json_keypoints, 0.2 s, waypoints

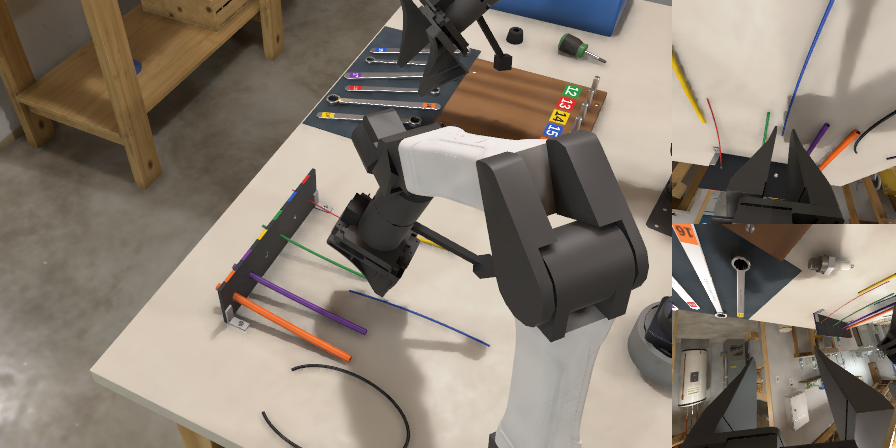R 480 -182 129, 49 63 -60, -81 59 -3, 75. L 342 126 36, 35 5 -94, -16 99 0, 18. Camera 56 643 780, 39 -56 -73, -83 -56 -2
{"right": {"points": [421.9, -257.6, 201.6, 518.6, -209.9, 130.7, 442.1, -153.7, 127.8]}, "left": {"points": [300.4, 119.8, 148.2, 339.1, 145.3, 35.9, 345.2, 107.3, 36.0]}}

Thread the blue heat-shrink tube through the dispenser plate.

{"right": {"points": [421.8, -256.7, 201.9, 517.9, -209.5, 129.8, 441.5, -153.1, 127.6]}, "left": {"points": [298.9, 118.7, 147.9, 337.7, 144.2, 35.6, 343.8, 106.2, 35.7]}}
